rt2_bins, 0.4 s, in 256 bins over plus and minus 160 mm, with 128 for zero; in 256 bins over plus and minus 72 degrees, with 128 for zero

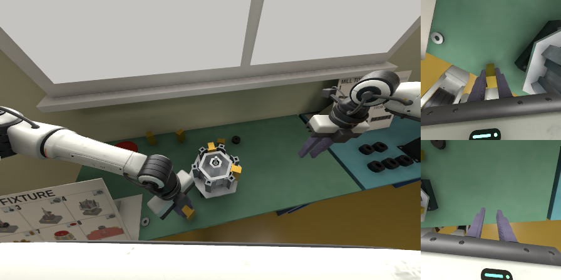R 423 -345 177, 0 0 -100, 0 -100 0, 31. L 257 91 54, -11 -14 -98, 79 -62 0, 24. Base. Head 1 52. Camera 145 1 605, 62 1 -79, 2 -100 0

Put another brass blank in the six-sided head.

0 128 128 128 128 128 128 194 136 126 161 130 128 146 254 128 128 128 128 128
